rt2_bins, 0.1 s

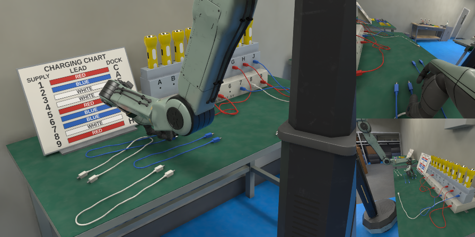R 511 -227 27, 19 -38 -91, -89 -45 0, 22, tips 22 28 128, 22 85 130, 8 52 89, -14 49 80. Base. Camera -285 631 599, 59 -70 -40, -78 -62 -7

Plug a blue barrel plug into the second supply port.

0 127 125 127 128 128 126 209 128 129 127 128 128 128 128 128 128 128 128 128 128 128 128
